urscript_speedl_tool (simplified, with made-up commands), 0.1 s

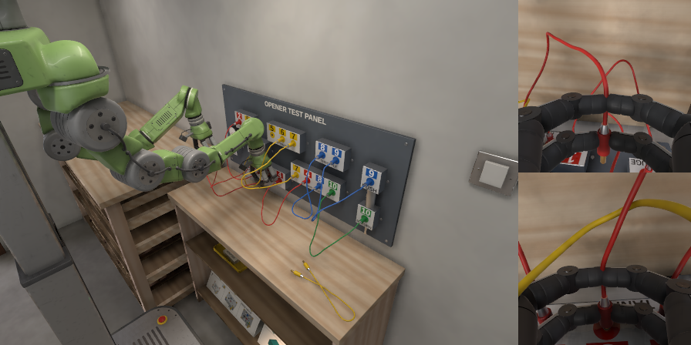R -17 695 1088, 14 98 11, -62 0 79, 0, tips 19 -6 129, 18 3 129, -18 11 129, -18 -10 129. L -237 587 1134, 18 98 2, -65 11 75, 0, tips 19 6 130, 18 -4 130, -18 -11 129, -18 11 129. Base. Camera 805, -3 51 86, 100 6 0

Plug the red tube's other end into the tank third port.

right: speedl(in_tool([0.000, 0.000, 0.000, 0.00, 0.00, 0.00]), a=5)
right: rq_move(255)
right: set_thumb([0.000, 0.000, 0.000])
right: set_index([0.000, 0.000, 0.000])
right: set_middle([0.000, 0.000, 0.000])
right: set_ring([0.000, 0.000, 0.000])
left: speedl(in_tool([0.000, 0.000, 0.000, 0.00, 0.00, 0.00]), a=5)
left: rq_move(255)
left: set_thumb([0.000, 0.000, 0.000])
left: set_index([0.000, 0.000, 0.000])
left: set_middle([0.000, 0.000, 0.000])
left: set_ring([0.000, 0.000, 0.000])
set_base([0.000, 0.000, 0.00])
